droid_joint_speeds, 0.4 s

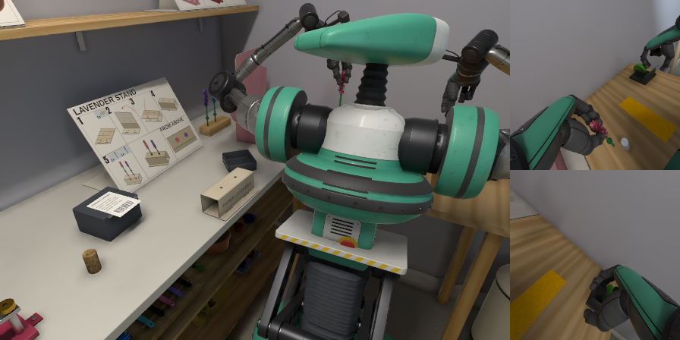R joints 107 66 -52 134 84 -103 63, 432 -191 229, -2 1 -100, 100 1 -2, 35, tips 15 21 124, 24 72 125, 6 72 125, -10 40 66, -21 39 59. L joints 107 59 -40 126 102 -95 54, 400 124 300, -10 -24 -97, -93 37 1, 8, tips 15 -33 124, 24 -57 125, 6 -55 125, -10 -42 60, -22 -40 55. Torso joints 125. Base. Camera -654 -78 556, 79 38 -49, 43 -90 -2

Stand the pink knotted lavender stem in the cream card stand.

[0.00, 0.00, 0.00, 0.00, 0.00, 0.00, 0.00, 0.63, 0.000, 0.000, 0.000, 0.000, 0.000, 0.000, 0.000, 0.000, 0.000, 0.000, 0.000, 0.000, 0.000, 0.000, 0.000, 0.01, -0.02, -0.01, 0.00, -0.01, 0.00, 0.01, 1.00, 0.000, 0.000, 0.000, 0.000, 0.000, 0.000, 0.000, 0.000, 0.000, 0.000, 0.000, 0.000, 0.000, 0.000, 0.000, 0.000, -0.003, -0.005, 0.187]
